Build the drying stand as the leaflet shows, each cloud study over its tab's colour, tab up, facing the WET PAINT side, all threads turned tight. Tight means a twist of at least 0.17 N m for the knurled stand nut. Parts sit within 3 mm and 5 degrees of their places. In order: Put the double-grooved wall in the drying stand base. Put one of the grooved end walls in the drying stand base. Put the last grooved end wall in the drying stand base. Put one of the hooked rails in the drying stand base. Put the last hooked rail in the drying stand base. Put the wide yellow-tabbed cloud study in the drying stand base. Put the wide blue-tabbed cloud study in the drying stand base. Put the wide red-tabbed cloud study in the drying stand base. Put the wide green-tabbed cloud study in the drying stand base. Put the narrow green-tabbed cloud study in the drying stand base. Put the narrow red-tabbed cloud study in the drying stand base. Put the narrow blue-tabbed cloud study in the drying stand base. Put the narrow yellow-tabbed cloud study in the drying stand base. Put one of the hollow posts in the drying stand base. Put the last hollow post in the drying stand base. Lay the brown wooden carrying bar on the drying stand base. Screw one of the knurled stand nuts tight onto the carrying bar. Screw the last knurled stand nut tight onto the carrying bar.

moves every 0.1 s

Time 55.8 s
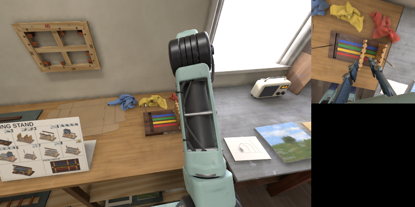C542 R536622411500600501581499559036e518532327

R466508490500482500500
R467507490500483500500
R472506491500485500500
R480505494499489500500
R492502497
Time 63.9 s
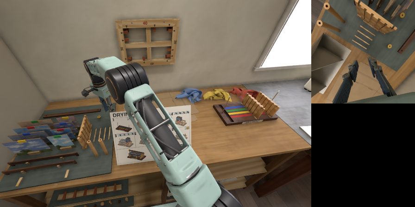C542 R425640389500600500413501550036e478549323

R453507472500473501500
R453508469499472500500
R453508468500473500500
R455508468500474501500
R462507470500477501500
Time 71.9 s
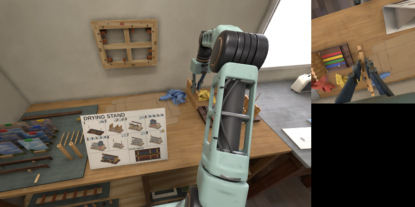C542 R556616408500600500401499485015e544529323

B500490500
hold
hold
hold
hold
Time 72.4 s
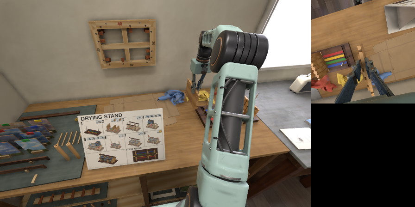C542 R556616408500600500401500485015e543529323

hold
hold
R502498500
R514491501
R528482501
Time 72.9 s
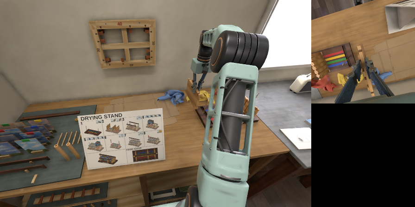C542 R559614408500600499401500485015e544529323

R538476502
R542474502
R541475502
R540478502
R540485502
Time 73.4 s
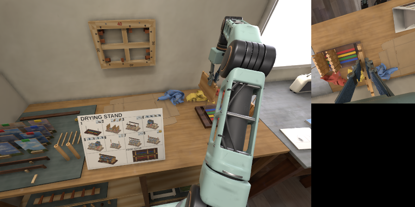C542 R580601409499600500401499485015e553536326

R539495502
R529515501
R517533501
R506544501500500500500
R501549501
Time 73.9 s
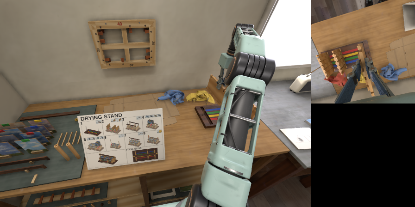C542 R593612410499600499401499485015e560544329

R500551500
R500550500
R500550500
R500549500
R500543500
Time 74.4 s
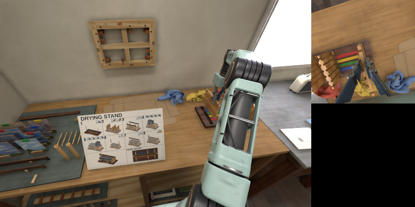C542 R593640410499600499401499486015e561549332

R499535500
R499520500
hold
hold
hold
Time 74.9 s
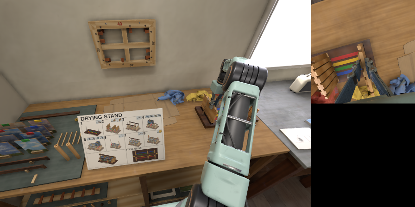C542 R593649410499600500401499486015e562552333

R500504500500500501500
R500509500500500502500
R500511500
R500509500
R500509499
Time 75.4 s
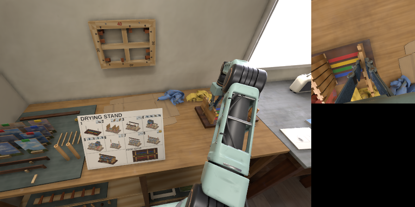C542 R593653410497600499401497486015e563554334

R500510499
R500507500
hold
hold
hold
hold
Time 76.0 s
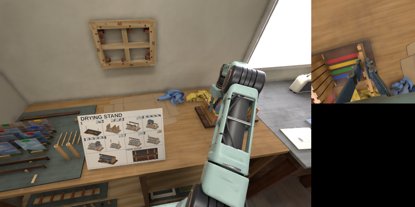C542 R593656410497600499401497486015e563555334

R500499500500500500521
hold
R500500500
hold
hold
hold
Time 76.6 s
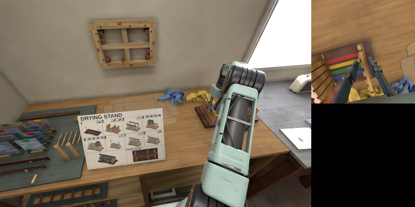C542 R593656410497600499401497486036e563555334

R500490500
R500473500
R500457500
R500450499
R499448500
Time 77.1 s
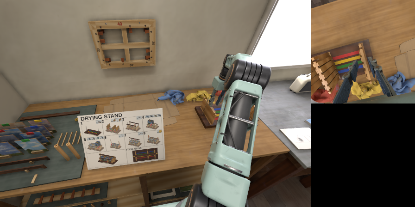C542 R593640410498600500401498486036e562549332

R498449500
R490458499500502500488
R476473498500506500500
R463492498499508500500
R458511497499509500500
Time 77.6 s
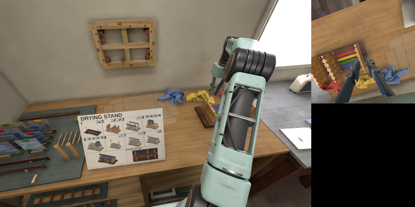C542 R586622410498600500400498491024e555539328

R459521497500509500500
R462522498500508500500
R473516498500506500500
R488508499
hold
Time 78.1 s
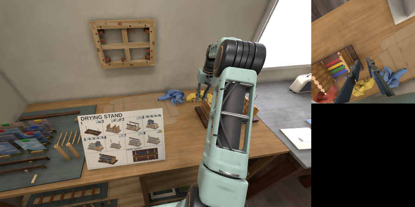C542 R567631408498600500400498505024e548535327

hold
B500501500
R499500500 B500505500
B500509500
B500514500
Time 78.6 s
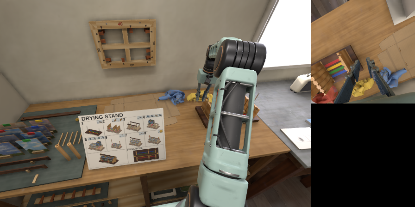C542 R567631408498600500400498505024e548535327

B500518500
B500523500
B500526500
B500530500
B500532501
